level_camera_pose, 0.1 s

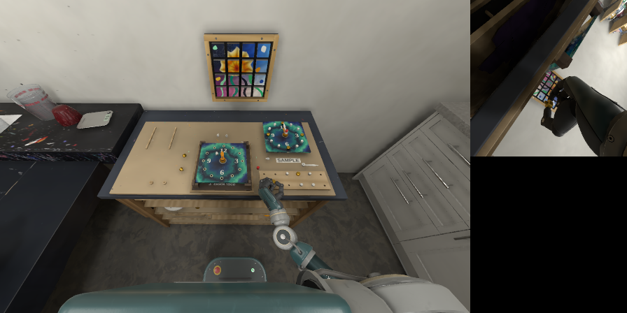R 163 583 309, 47 -2 88, -88 1 47, 5, tips 17 32 106, 19 60 108, 6 45 63, -10 43 56, -22 42 51. Base. Head 0 54. Camera 1454, 0 81 59, 100 0 0
R541646327547498588412501547005t500500500i500500500m500500500r500500500l500500500 B500500500 E500500

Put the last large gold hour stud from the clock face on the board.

R541649327546495588411500547000t500505498i501491495l501499501
